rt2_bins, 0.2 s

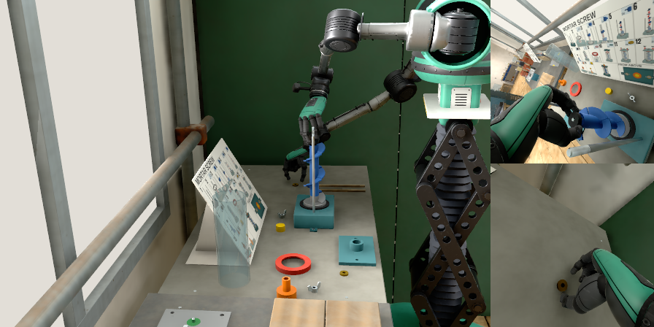R 524 -261 31, 0 0 -100, 97 -25 0, 26, tips 15 18 124, 15 75 125, 6 43 74, -10 40 66, -21 39 59. L 408 37 277, -21 9 -97, -41 -91 0, 22, tips 15 -27 124, 24 -63 125, 6 -65 125, -9 -40 60, -20 -39 54. Base. Camera 165 1783 795, 25 -91 -32, -97 -25 -5

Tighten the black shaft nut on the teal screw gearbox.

0 128 128 128 128 128 128 186 128 128 128 128 128 128 128 128 128 128 128 128 128 128 128 128 128 129 128 128 42 237 128 128 128 128 128 128 128 128 128 129 127 128 128 127 127 128 128 128
